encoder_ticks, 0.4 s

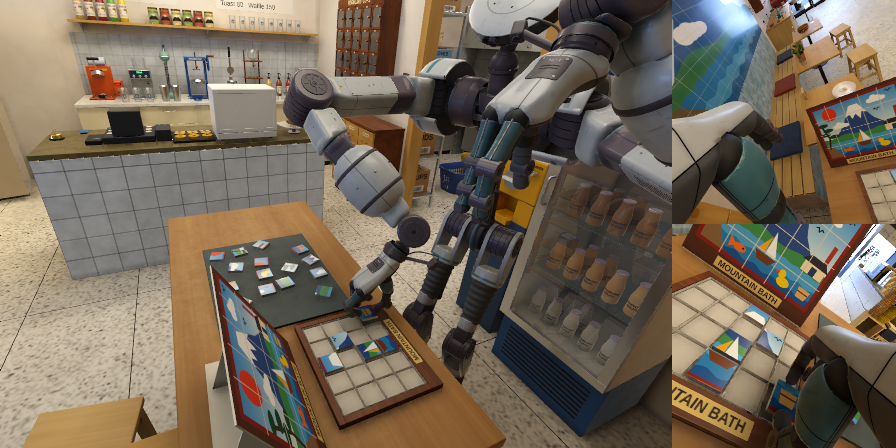R joints 106 14 -130 117 -136 80 -41, 540 21 32, 0 -1 -100, 94 -33 1, 23, tips 24 28 134, 25 87 135, 9 55 79. L joints 85 55 -38 114 65 -103 42, 648 304 505, 0 0 -100, -100 0 0, 119, tips 22 14 152, 30 -130 154, 6 -130 154. Torso joints 543. Base. Camera 1091 474 666, -60 -65 -47, -75 66 5
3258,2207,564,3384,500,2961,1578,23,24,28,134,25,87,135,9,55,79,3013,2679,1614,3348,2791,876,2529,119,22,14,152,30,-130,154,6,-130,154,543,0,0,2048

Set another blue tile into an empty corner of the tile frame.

3260,2211,563,3387,491,2946,1566,8,25,40,129,27,74,130,9,55,79,3013,2679,1614,3348,2790,876,2528,119,22,14,152,30,-130,154,6,-130,154,543,0,0,2048
